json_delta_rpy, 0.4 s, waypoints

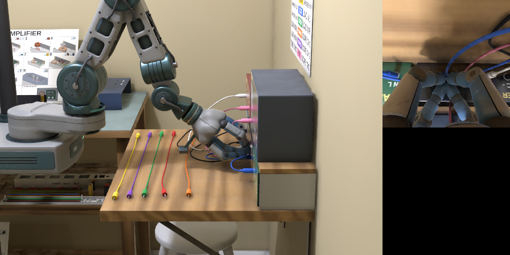R 646 -62 49, 80 1 -60, 41 72 56, 3, tips 0 -14 155, 14 0 155, 0 8 153, -9 0 154. Base. Camera 567 -1697 604, -4 96 -29, 100 3 -2

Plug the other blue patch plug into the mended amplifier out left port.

{"arm": {"position": {"x": -1.9, "y": -0.2, "z": 0.8}, "rotation": {"roll": 0.1, "pitch": -1.0, "yaw": 0.0}, "grip": 0.20, "thumb": {"thumb_x": 0.0, "thumb_y": -13.1, "thumb_z": 2.6}, "index": {"index_x": 13.5, "index_y": 0.0, "index_z": 2.1}, "middle": {"middle_x": 0.0, "middle_y": 16.0, "middle_z": 4.0}, "ring": {"ring_x": -16.9, "ring_y": 0.0, "ring_z": 4.7}}, "base": {"forward": 0.2, "left": 0.0, "turn_left": 0.0}}
